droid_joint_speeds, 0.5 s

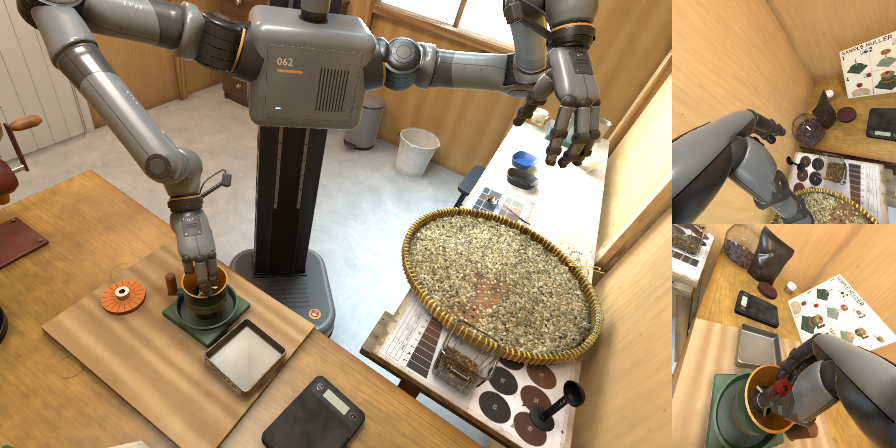R joints 97 94 -122 127 -134 31 -114, 448 -242 891, 0 0 -100, 98 22 1, 20, tips 17 30 123, 25 66 124, 6 67 124, -13 42 57. L joints 55 86 -12 117 86 -96 43, 524 305 1281, 0 0 -100, -100 0 0, 96, tips 17 13 122, 29 -106 123, 6 -107 125, -18 -107 121. Torso joints 669. Base. Camera 1018 -179 1557, -71 25 -66, 19 97 16

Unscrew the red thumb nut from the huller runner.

[-0.08, -0.05, 0.12, 0.05, -0.11, 0.24, 0.35, 0.65, 0.000, -0.020, 0.002, 0.000, 0.016, 0.001, 0.000, 0.017, 0.002, 0.000, 0.000, 0.006, 0.00, 0.00, 0.00, 0.00, 0.00, 0.00, 0.00, 0.00, 0.000, 0.000, 0.000, 0.000, 0.000, 0.000, 0.000, 0.000, 0.000, 0.000, 0.000, 0.000, 0.000, 0.000, 0.000, 0.000]
